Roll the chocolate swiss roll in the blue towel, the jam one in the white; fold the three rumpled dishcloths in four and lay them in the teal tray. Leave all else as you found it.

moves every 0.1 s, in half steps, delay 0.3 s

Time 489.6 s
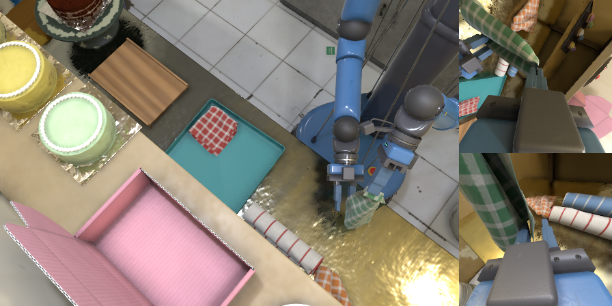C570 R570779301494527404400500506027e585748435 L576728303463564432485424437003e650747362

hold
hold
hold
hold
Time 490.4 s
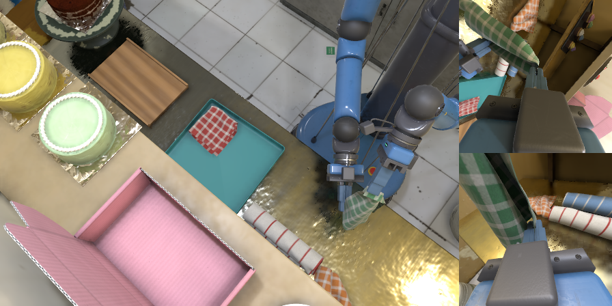C570 R570779301494527404400500506004e585748435 L576728303463564432485424437003e650747362

hold
hold
hold
hold
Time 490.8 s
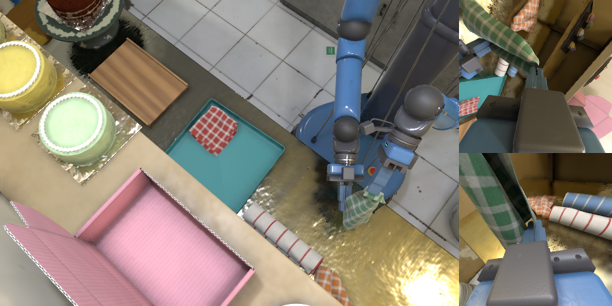C570 R570779301494527404400500506004e585748435 L576728303463564432485424437003e650747362

hold
hold
hold
hold
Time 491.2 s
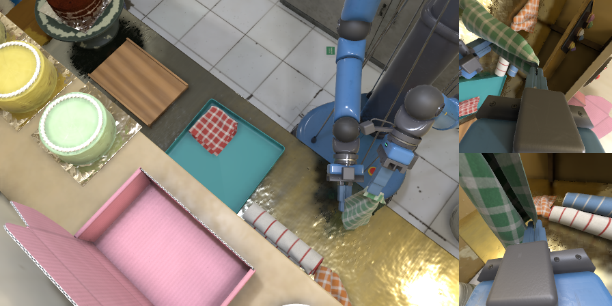C570 R570779301494527404400500506004e585748435 L576728303463564432485424437003e650747362

hold
hold
hold
hold
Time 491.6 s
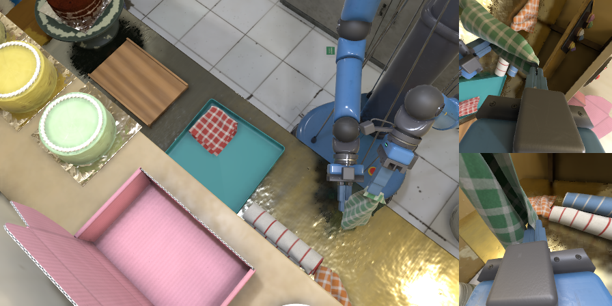C570 R570779301494527404400500506004e585748435 L576728303463564432485424437003e650747362

hold
hold
hold
hold
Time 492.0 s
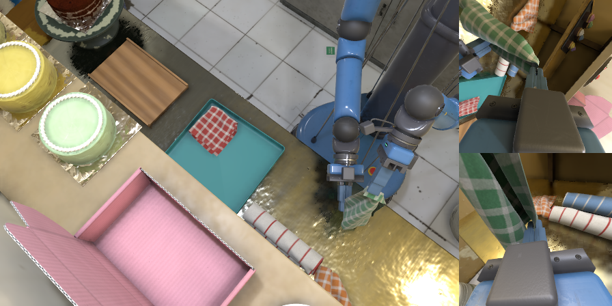C570 R570779301494527404400500506004e585748435 L576728303463564432485424437003e650747362

hold
hold
hold
hold
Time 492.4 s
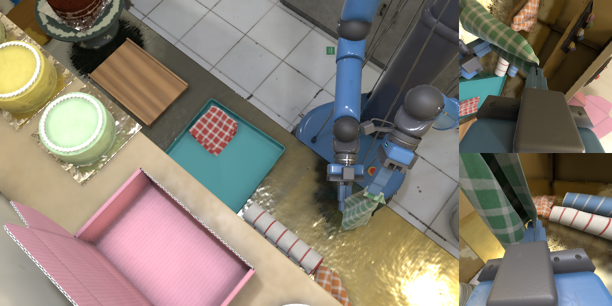C570 R570779301494527404400500506004e585748435 L576728303463564432485424437003e650747362

hold
hold
hold
hold
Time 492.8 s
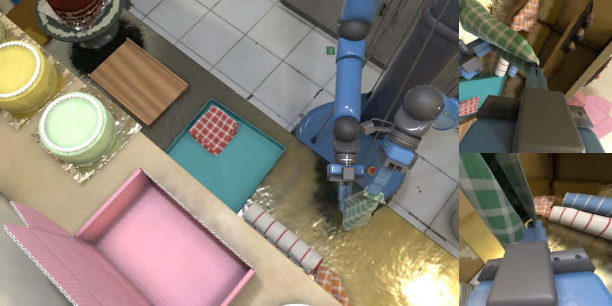C570 R570779301494527404400500506004e585748435 L576728303463564432485424437003e650747362

hold
hold
hold
hold
